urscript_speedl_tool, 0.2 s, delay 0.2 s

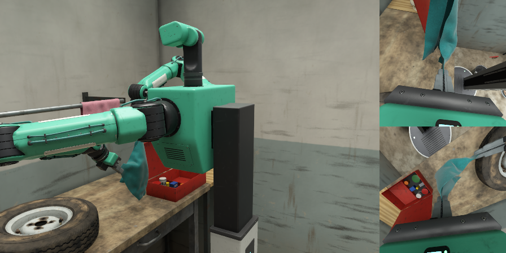R -249 284 1378, -6 100 8, -79 0 -61, 2. L -309 404 1225, 39 71 58, 82 1 -57, 2. Base. Camera 656, 0 17 98, 100 2 0

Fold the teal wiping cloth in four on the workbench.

speedl(in_tool([0.018, -0.014, 0.033, 0.03, 0.15, 0.66]), a=5) # right
rq_move(255) # right
speedl(in_tool([-0.019, 0.009, -0.044, 0.05, -0.34, -0.02]), a=5) # left
rq_move(250) # left
set_base([0.000, 0.000, 0.00])
